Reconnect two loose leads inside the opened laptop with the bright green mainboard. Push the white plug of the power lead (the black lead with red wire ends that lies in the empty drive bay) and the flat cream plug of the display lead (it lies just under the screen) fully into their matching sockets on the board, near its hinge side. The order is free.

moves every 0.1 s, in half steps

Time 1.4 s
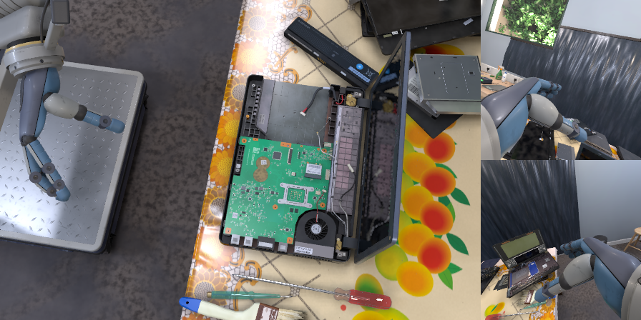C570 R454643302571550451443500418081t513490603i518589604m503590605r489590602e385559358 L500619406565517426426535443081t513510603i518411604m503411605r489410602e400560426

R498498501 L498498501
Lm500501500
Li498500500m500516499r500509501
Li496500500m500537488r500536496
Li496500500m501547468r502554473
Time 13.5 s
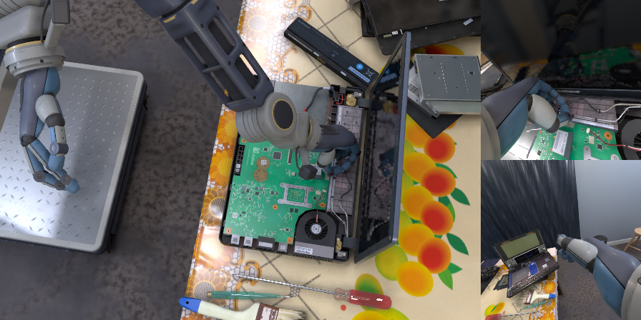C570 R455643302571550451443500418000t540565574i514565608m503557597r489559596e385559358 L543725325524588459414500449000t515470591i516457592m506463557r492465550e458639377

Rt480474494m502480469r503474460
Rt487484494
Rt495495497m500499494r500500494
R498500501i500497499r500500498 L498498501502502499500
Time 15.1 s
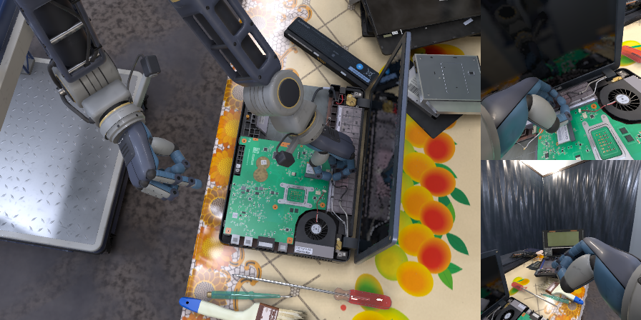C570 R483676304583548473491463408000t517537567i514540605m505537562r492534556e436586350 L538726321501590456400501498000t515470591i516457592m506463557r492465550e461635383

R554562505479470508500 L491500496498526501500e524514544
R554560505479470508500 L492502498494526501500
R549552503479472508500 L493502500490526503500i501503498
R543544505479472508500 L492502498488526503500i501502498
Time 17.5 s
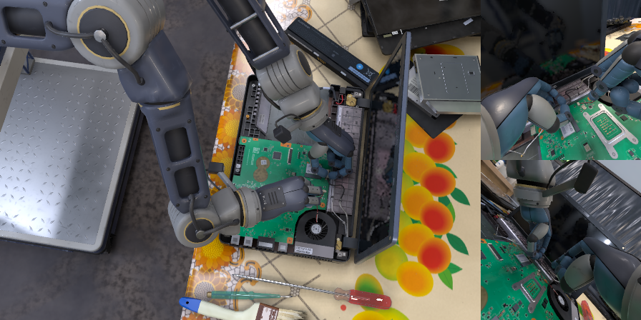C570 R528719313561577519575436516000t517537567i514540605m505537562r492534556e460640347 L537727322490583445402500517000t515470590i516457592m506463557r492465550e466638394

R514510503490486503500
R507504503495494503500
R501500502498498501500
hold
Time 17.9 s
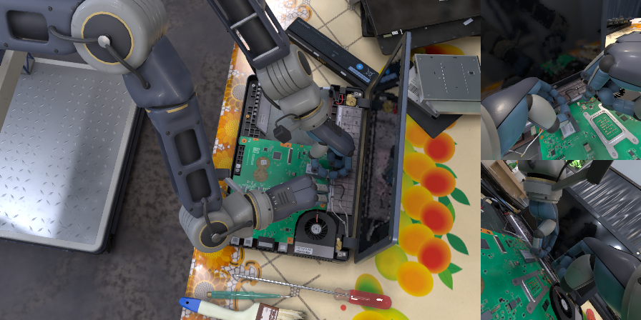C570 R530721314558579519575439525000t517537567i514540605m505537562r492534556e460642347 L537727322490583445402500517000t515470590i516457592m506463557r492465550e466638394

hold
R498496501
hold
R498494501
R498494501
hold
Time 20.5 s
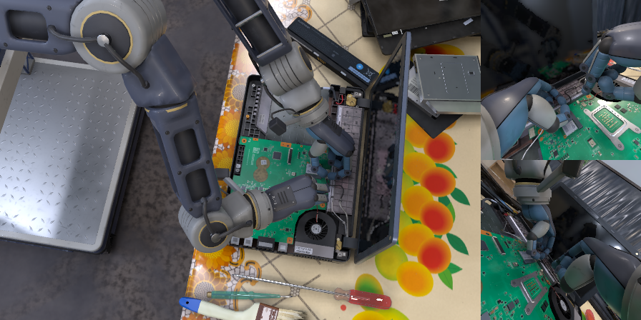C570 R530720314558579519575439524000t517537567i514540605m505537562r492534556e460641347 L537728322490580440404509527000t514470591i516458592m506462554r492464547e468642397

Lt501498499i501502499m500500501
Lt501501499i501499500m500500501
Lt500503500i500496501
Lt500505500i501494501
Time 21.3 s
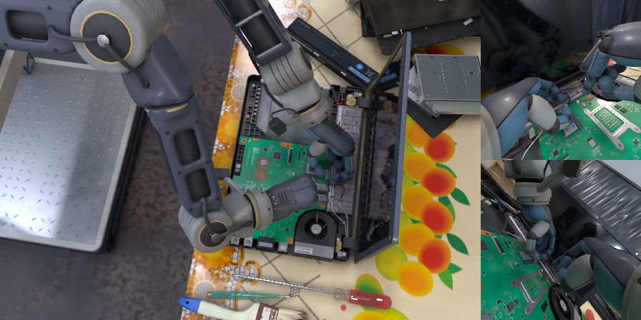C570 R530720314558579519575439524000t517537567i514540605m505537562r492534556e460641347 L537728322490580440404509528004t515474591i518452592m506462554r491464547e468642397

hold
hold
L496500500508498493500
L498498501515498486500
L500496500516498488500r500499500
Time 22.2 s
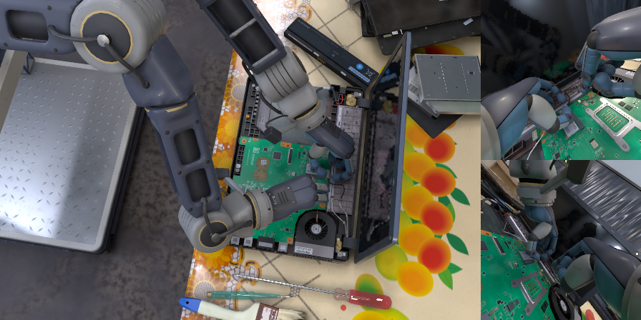C570 R530720314558579519575439524000t517537567i514540605m505537562r492534556e460641347 L538728323498586448405514527003t515473591i518452592m506462554r491463548e464639389

R498498501 L500498500i500497500
hold
Lm500500501
hold
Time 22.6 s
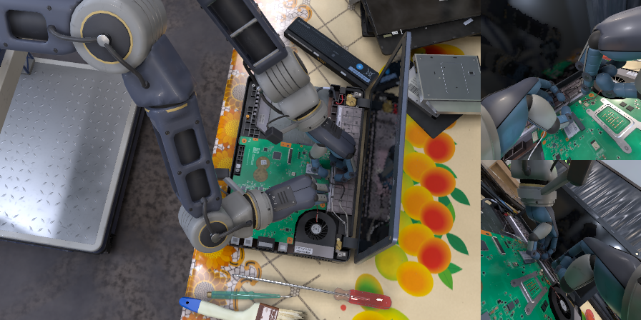C570 R530720314558579519575439524000t517537567i514540605m505537562r492534556e460641347 L538728323498586449405514527005t515473591i518449592m506462555r491464549e464639389

Li499500500m500501504r500501503
Lt500499500i498500500m500501504r500501504
L497496502m500500505r500501504
L495492503i498500500m500500504r500501504
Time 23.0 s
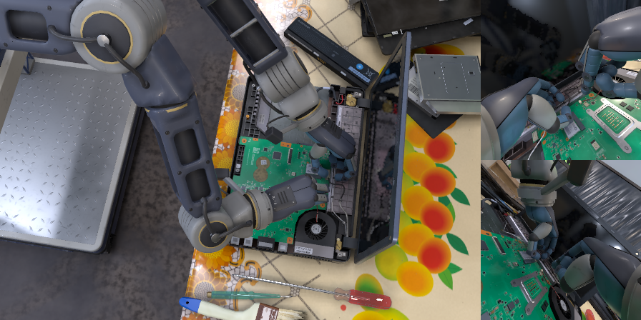C570 R530720314558579519575439524000t517537567i514540605m505537562r492534556e460641347 L538728323498586449405514527004t515473591i516449592m506463559r491466552e464639389

L494484501
L494478501502500496500t500501500i499499500
L491480508509498492500
L489482513516498488500
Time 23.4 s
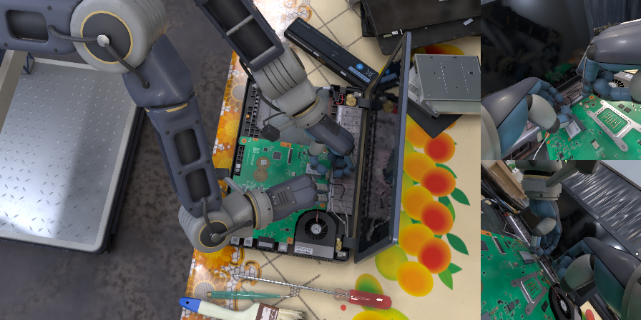C570 R530720314558579519575439524000t517537567i514540605m505537562r492534556e460641347 L537725324500587451405516527004t515473591i515448592m506463562r492466555e462634386

L493486511513498487500
L497492507508498493500t500500499
L498498504
hold
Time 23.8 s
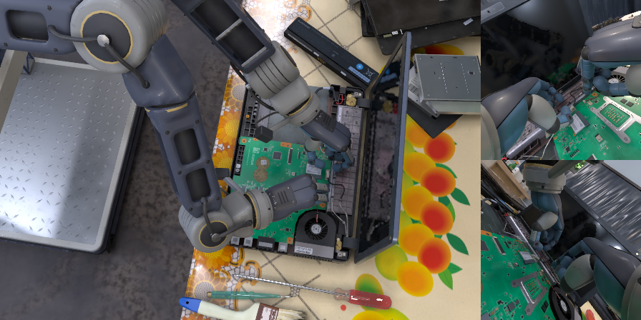C570 R530720314558579519575439524000t517537567i514540605m505537562r492534556e460641347 L537723325506590457406519527005t515473591i515448592m506463562r492466555e458630380

hold
hold
L497492514504502500500t500502500i500498499
L494484529510506501500
L491476547515510502500i500498500e516460546
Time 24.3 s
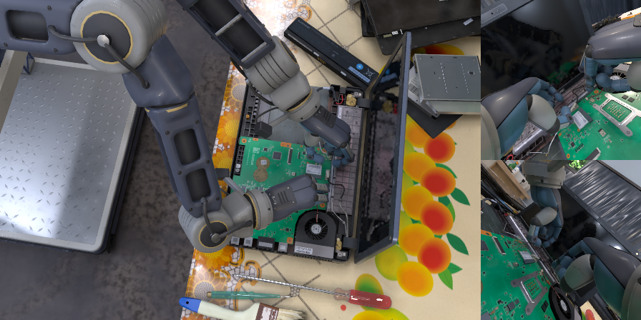C570 R530720314558579519575439524000t517537567i514540605m505537562r492534556e460641347 L536722328505592460406518530007t515474590i515447591m506463562r492466555e458628382

L488474561521514504500
R500498504499500503500 L484476566526518505500
R503498510498502508500 L478484565530520508500
R511498519495504515500 L479486562530518508500
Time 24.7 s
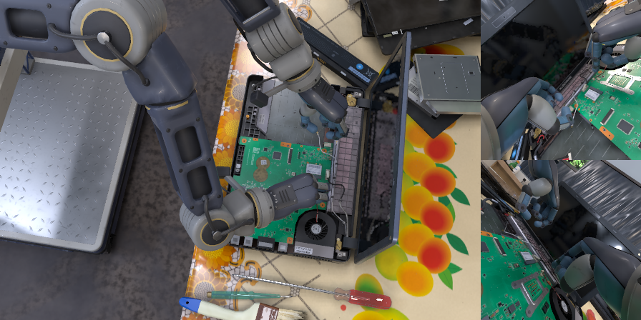C570 R530721315556581518577441524000t517537567i514540605m505537562r492534556e460640348 L533719342497597478410507543008t515475590i515446592m506463562r492466555e463619397

R518500526494504520500 L482482560531518505500
R522502529492504521500 L480482556529520506500
R523500526494504520500 L478486553527520507500
R520500521496504516500 L482490539522516505500
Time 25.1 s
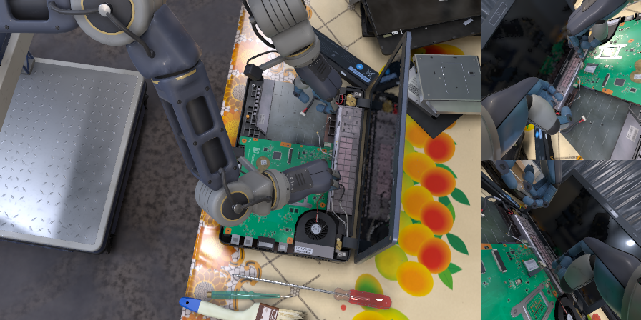C570 R535721320544589513585454525000t517537567i514540605m505537562r492534556e461637355 L529715355492600500417493555008t515475590i515446592m506463562r492466555e467618419

R513500513497504511500 L487494524514510503500
L492496514507504503500
R499496503498500501500 L496498505
hold
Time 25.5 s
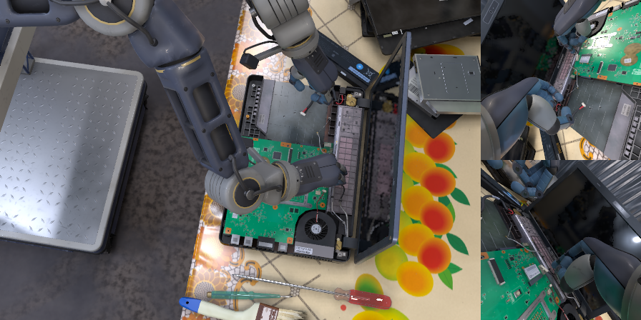C570 R536722322540591511588459524000t517537567i514540605m505537562r492534556e461636357 L528715359490599507420488558008t515475590i515446592m506463562r492466555e468618422

hold
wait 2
R497500499
L499500498
hold
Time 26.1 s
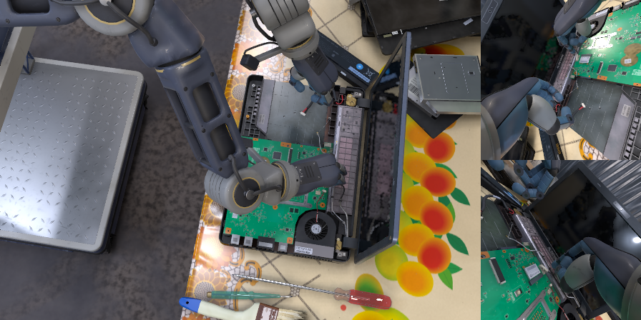C570 R536722322540591511588459524000t517537567i514540605m505537562r492534556e461636357 L528715358490599507420488558008t515475590i515446592m506463562r492466555e468618421

hold
hold
R498508501e501512502
R498516501501500502500e502520503 Le498496492
R498516504
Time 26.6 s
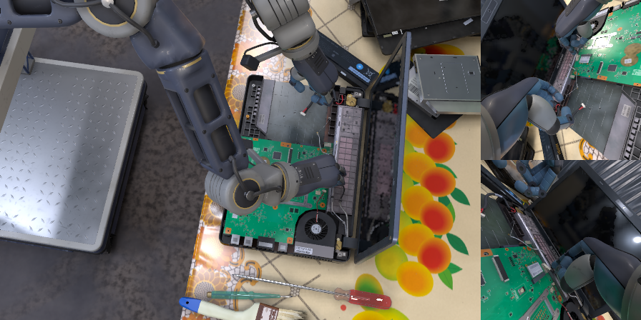C570 R536724322539591511588459524000t517537567i514540605m505537562r492534556e461638357 L528715358490599507419488558008t515475590i515446592m506463562r492466555e467618421

R497508502
R497504502
R497502502
R495504503
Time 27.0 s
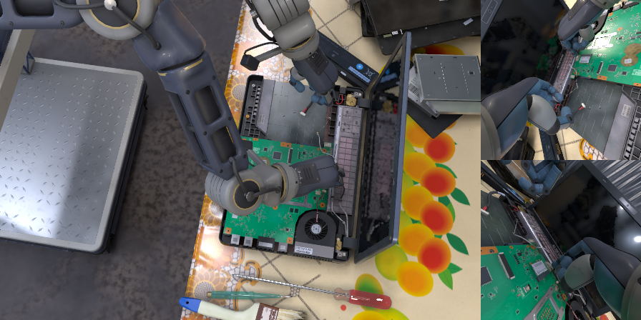C570 R536725322539591511588459524000t517537567i514541605m505537562r492534556e461639358 L528715358490599507420488558008t515475590i515446592m506463562r492466555e467618420

hold
R496506505
R496508505
R498510508
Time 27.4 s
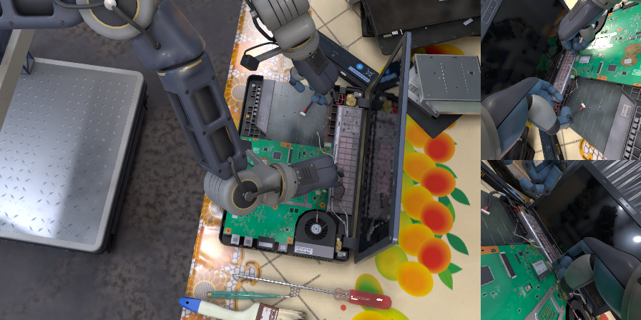C570 R536725322540591511588459524000t517537567i514542605m505537562r492534556e461639358 L528715358490599507420488558008t515475590i515446592m506463562r492466555e467618420

R499510510i500498499
R500512512
R500512512i500498499
Ri500500501
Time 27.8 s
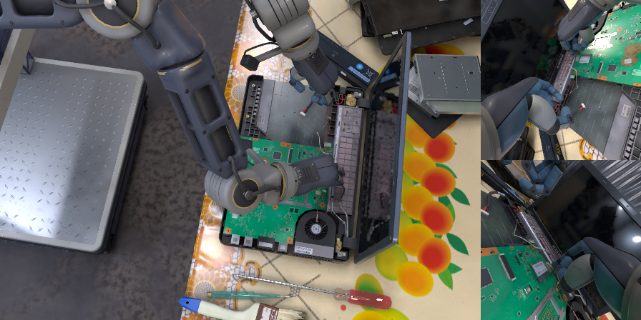C570 R536725323540591511588459524000t517537567i514541605m505537562r492534556e461639358 L528715358490599507420488558008t515475590i515446592m506463562r492466555e467618420

hold
Ri500499500
Ri500498499
hold
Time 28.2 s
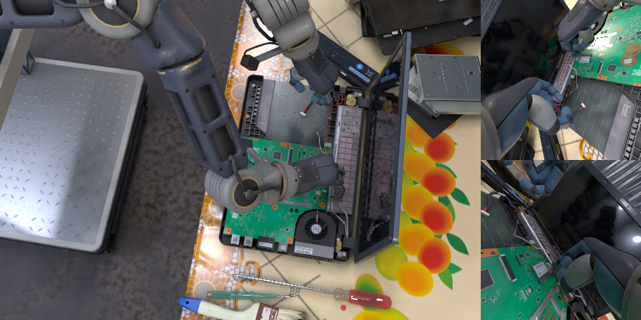C570 R536725323540591511588459524000t517537567i514540605m505537562r492534556e461639358 L528715358490599507420488558008t515475590i515446592m506463562r492466555e467618420

hold
Ri501497499
hold
R497510507
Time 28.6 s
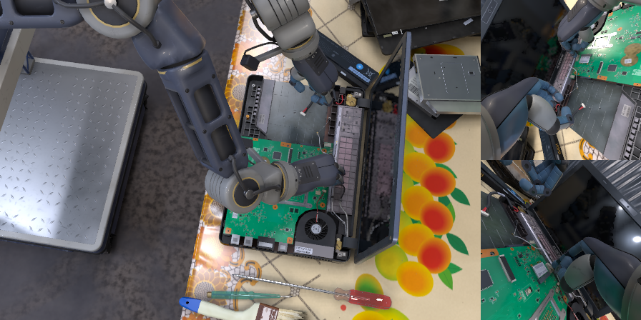C570 R536725323540591511588459524000t517537567i515540605m505537562r492534556e461639358 L528715358490599507420488558008t515475590i515446592m506463562r492466555e467618420

R497504502
R496500500i500497499
R496494498
R495494496i500498499
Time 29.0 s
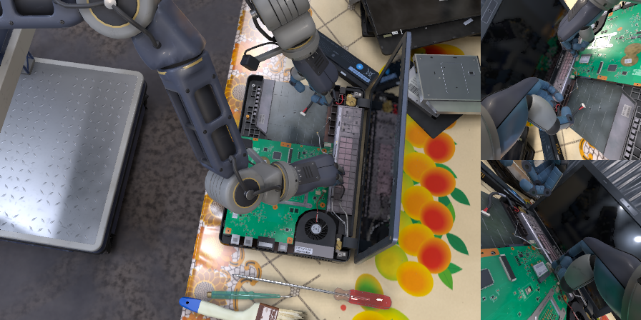C570 R536725323539591511588460524000t517537567i515539604m505537562r492534556e461639358 L528715358490599507420488558008t515475590i515446592m506463562r492466555e467618420

R496496493i500501500
Ri500501500
R498500501i499504501
R498500504i499503501
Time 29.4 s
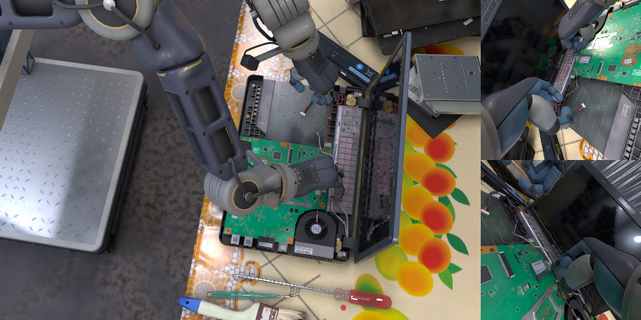C570 R536725322539591511588460524000t517537568i515538604m505537562r492534556e461639357 L528715358490599507420488558008t515475590i515446592m506463562r492466555e467618420

R496502505
Ri500501501
R498500504i500502501
hold
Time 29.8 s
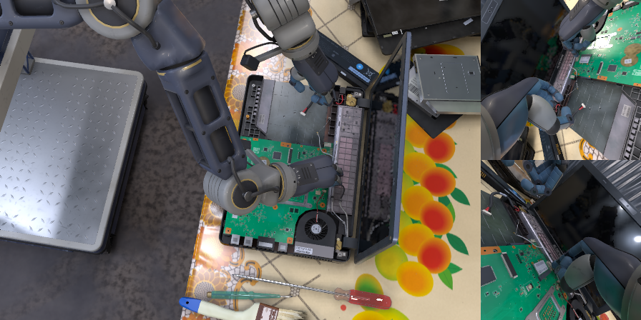C570 R535726323539591511588460524000t517537567i515540605m505537562r492534556e461639358 L528715358490599507420488558008t515475590i515446592m506463562r492466555e467618420

hold
hold
hold
hold
R499498503i499500500
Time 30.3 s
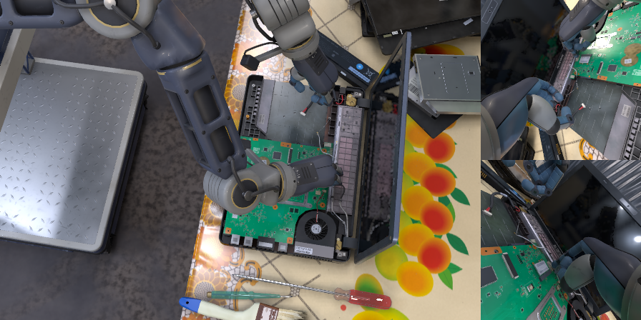C570 R535726323539591511588460524000t517537567i515541605m505537562r492534556e461639358 L528715358490599507420488558008t515475590i515446592m506463562r492466555e467618420

hold
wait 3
R499498503
hold
R499498503
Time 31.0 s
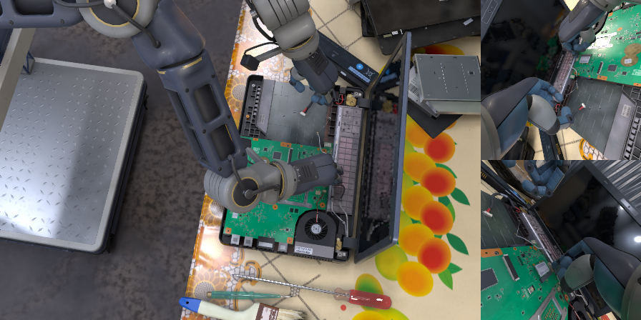C570 R535726323539591511588460524000t517537567i514540605m505537562r492534556e461639358 L528715358490599507420488558008t515475590i515446592m506463562r492466555e467618420

R499498503
hold
Ri500499500
R498498501
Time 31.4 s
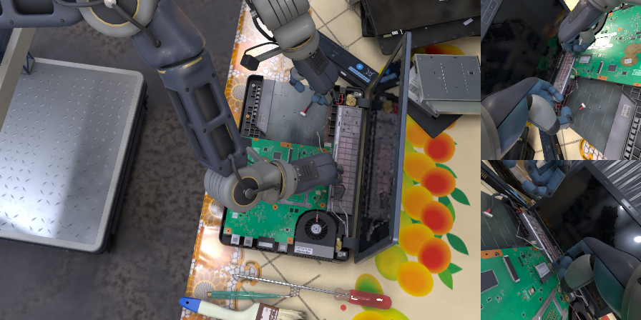C570 R536726324539591511588460524000t517537567i514540605m505537562r492534556e461639358 L528715358490599507420488558008t515475590i515446592m506463562r492466555e467618420

hold
hold
Ri500501500
R498496501
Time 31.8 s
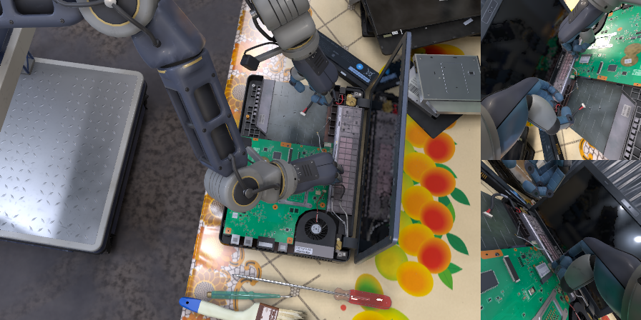C570 R536726324539591511588460524000t517537567i515540604m505537562r492534556e461639358 L528715358490599507420488558008t515475590i515446592m506463562r492466555e467618420

R498490501i500499500
R499488498
R499490491i500499500
R498494489i500501500
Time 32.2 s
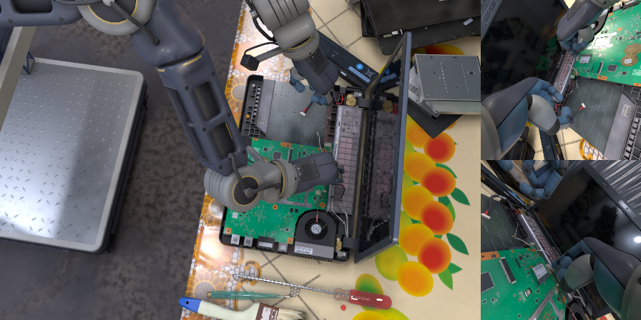C570 R536724323539591511588460524000t517537567i515539604m505537562r492534556e461638358 L528715358490599507420488558008t515475590i515446592m506463562r492466555e467618420

hold
hold
Ri500501501
hold
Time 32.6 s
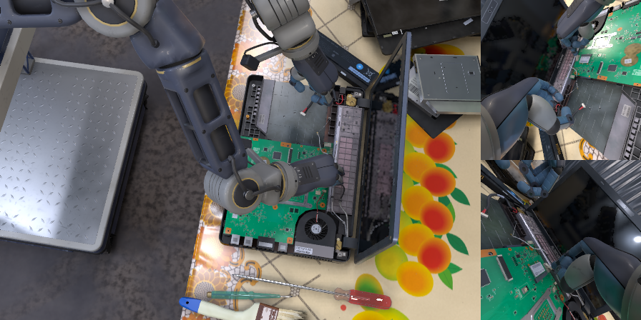C570 R536724322539591511588460524000t517537568i515538604m505537562r492534556e461638357 L528715358490599507420488558008t515475590i515446592m506463562r492466555e467618420

R500496496
R503492489
R506492480
R512494469
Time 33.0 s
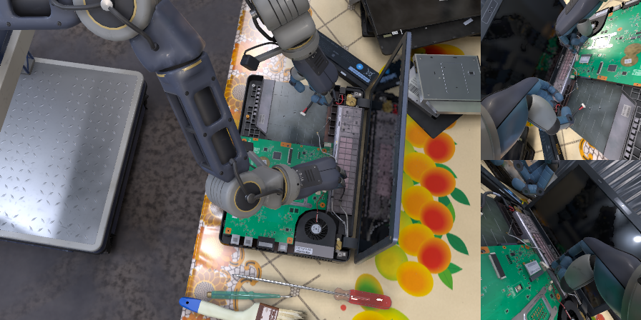C570 R537723320539591511588460524000t517537567i515540604m505537562r492534556e461638356 L528715358490599507420488558008t515475590i515446592m506463562r492466555e467618420

R514500468
R513504478
R507506491
R502506499
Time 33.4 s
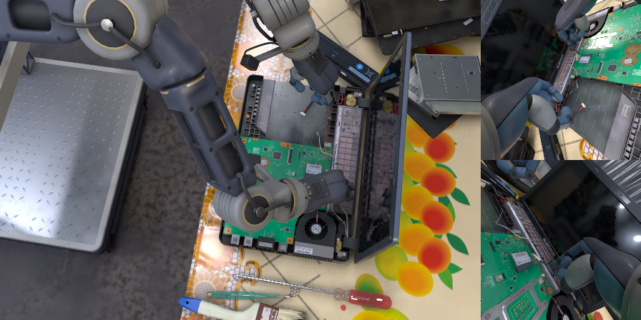C570 R539724315539592511588460524000t517537567i515540604m505537562r492534556e461641351 L528715358490599507420488558008t515475590i515446592m506463562r492466555e467618420

R499502503
R499498505
R499498505
R500498504
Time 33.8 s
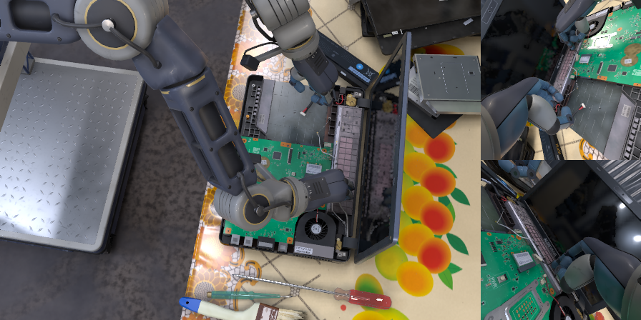C570 R540725316539591511588460524000t517537567i515540604m505537562r492534556e461641351 L528715358490599507420488558008t515475590i515446592m506463562r492466555e467618420

R500498504
R499498505
R499498505
hold
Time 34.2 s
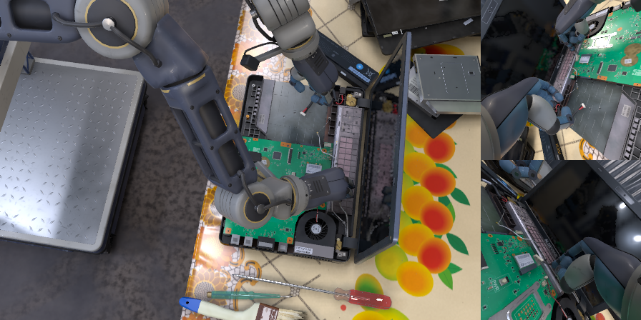C570 R540725317539591511588460524000t517537567i515540604m505537562r492534556e461641352 L528715358490599507420488558008t515475590i515446592m506463562r492466555e467618420

R498496501
Ri499501500
hold
hold
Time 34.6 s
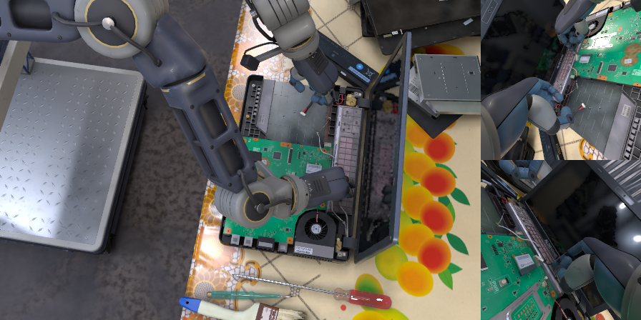C570 R540725317539591511588460524000t517537567i514540604m505537562r492534556e461641352 L528715358490599507420488558008t515475590i515446592m506463562r492466555e467618420

Ri500498500
hold
R498498501
R499498503i500501500
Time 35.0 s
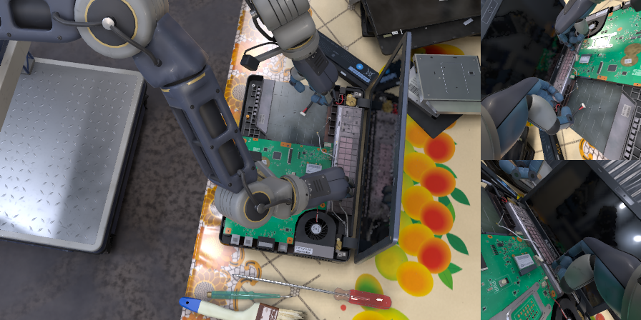C570 R540725317539591511588460524000t517537567i515539604m505537562r492534556e461641352 L528715358490599507420488558008t515475590i515446592m506463562r492466555e467618420

hold
R497498499
R497494495i500501501e500506504
R496490493e499500503
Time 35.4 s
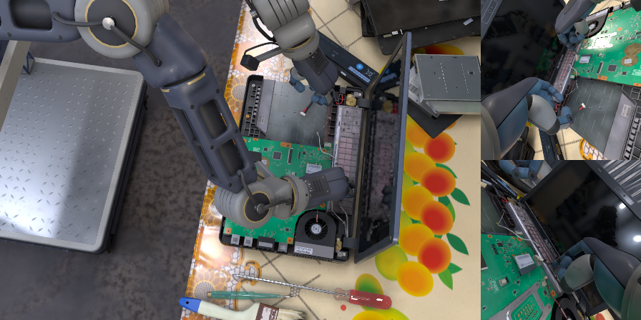C570 R540725317539591511588460524000t517537567i515541604m505537562r492534556e461641352 L528715358490599507420488558008t515475590i515446592m506463562r492466555e467618420

R492488502
R484490516
R478494530
R481496530
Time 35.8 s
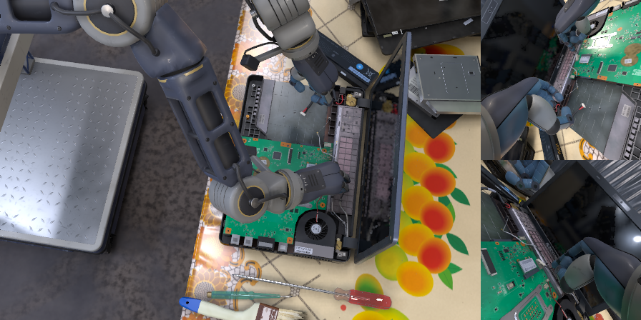C570 R537723320539591511588460524000t517537567i515541605m505537562r492534556e461638355 L528715358490599507420488558008t515475590i515446592m506463562r492466555e467618420

R488498523
hold
hold
hold
